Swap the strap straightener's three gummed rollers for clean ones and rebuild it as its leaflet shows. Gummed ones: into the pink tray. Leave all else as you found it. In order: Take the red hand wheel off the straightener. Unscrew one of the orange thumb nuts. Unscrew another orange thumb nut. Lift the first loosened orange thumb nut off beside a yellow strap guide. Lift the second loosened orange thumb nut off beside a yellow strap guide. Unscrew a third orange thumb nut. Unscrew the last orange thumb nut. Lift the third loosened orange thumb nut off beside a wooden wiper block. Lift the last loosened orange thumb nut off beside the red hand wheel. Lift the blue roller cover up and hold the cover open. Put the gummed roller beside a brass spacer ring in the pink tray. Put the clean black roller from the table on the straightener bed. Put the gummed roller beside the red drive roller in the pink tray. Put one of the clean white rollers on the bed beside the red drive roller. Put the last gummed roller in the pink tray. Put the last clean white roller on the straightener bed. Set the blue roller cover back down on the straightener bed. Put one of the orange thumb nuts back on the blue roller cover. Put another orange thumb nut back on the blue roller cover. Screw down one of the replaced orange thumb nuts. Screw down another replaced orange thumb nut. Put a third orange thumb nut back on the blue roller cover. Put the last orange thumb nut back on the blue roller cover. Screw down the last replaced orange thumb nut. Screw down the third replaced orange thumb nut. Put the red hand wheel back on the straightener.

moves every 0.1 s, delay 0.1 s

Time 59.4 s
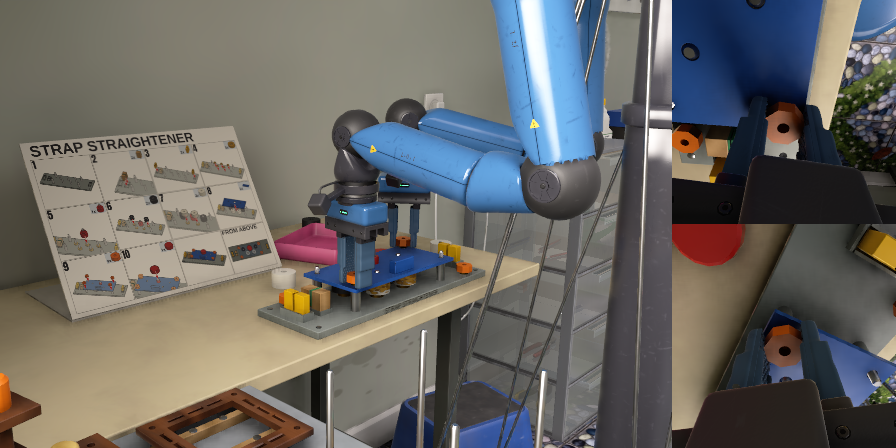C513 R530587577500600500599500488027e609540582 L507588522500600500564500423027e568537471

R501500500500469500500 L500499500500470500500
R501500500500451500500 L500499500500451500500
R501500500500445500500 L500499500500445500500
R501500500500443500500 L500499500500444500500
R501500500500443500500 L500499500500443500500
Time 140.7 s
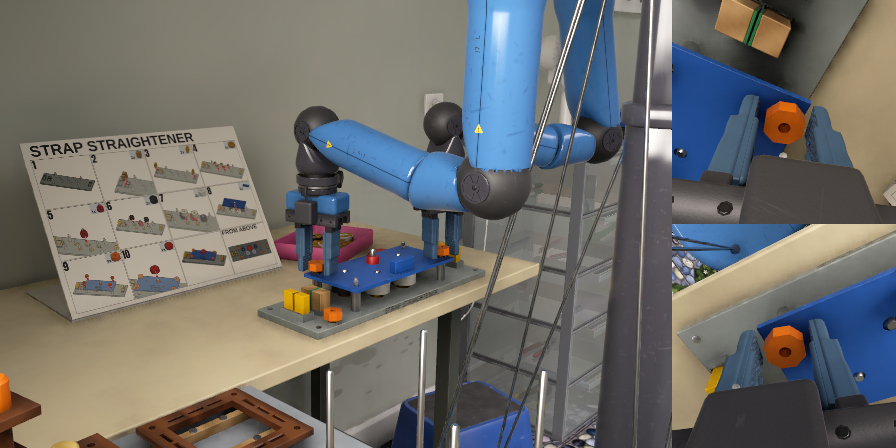C513 R546587562501600500414500448039e620537589 L491587537500600500414500551039e550540485

hold
R500500500
hold
hold
L500500499
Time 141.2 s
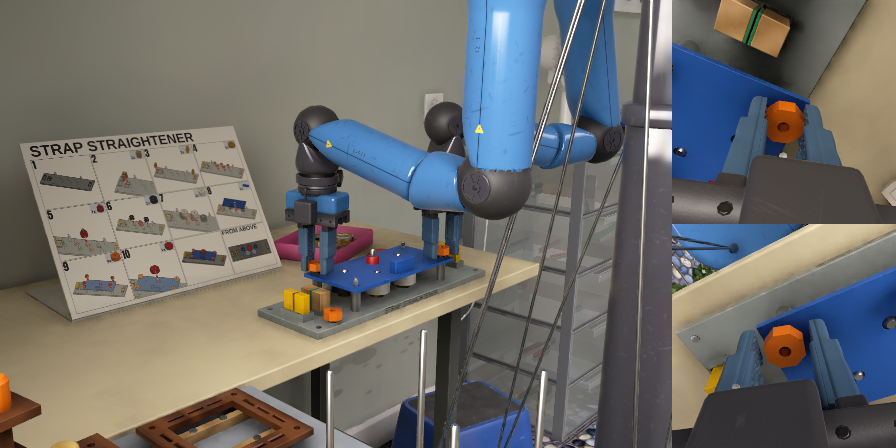C513 R546587562500600500414500448038e621537589 L491587537500600501414500551027e551540485

hold
hold
R500500500500502500500 L500500499499502500500
R500500500500520499500 L500500499499520500500
R500500500500542499500 L500500499500542500500
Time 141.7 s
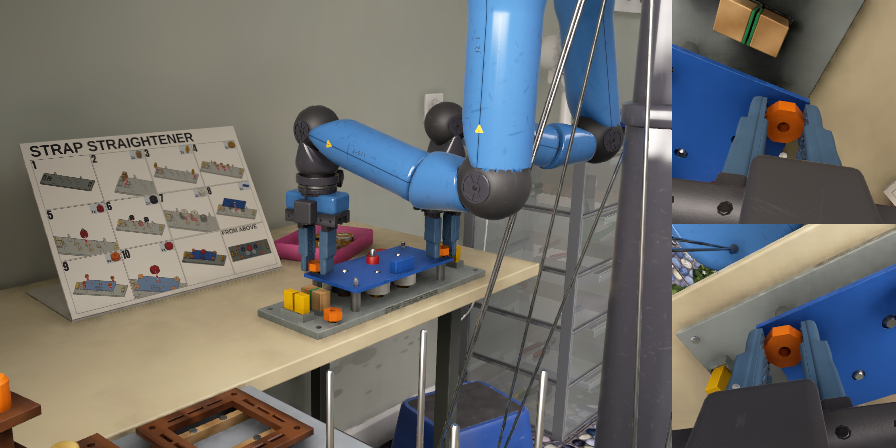C513 R546587562500600500412500453027e621537589 L491587537500600500417500555027e550540485

R500500500500553500500 L500500499500553500500
R500500500500556500500 L500500499499556500500
R500500500500556499500 L500500500499556500500
R500500500500556500500 L500500500500556500500
R500500500500556500500 L500500500500556500500
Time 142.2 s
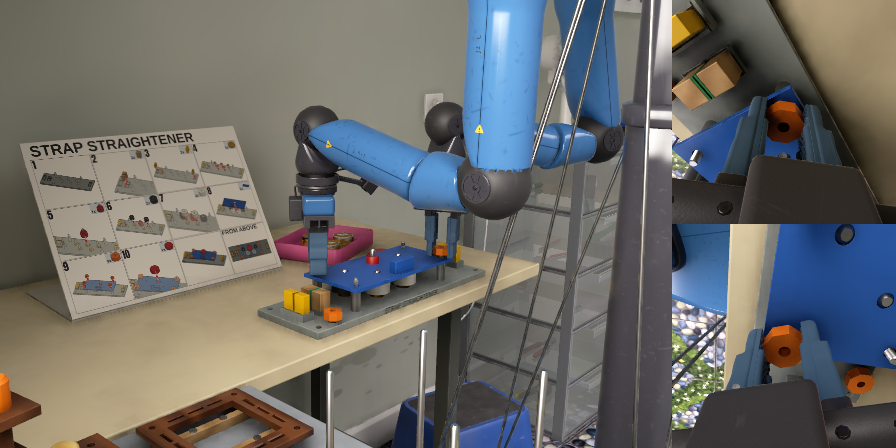C513 R546587562500600500413500550027e621537589 L491587537500600500502500600027e550540485

R499500500500556499500 L500500500500556501500
R499500500500556500500 L500500500500556501500
R499500500500556500500 L500500500500557500500
R499500500500556500500 L500500501500557500500
R499500501500557500500 L500500501500556501500
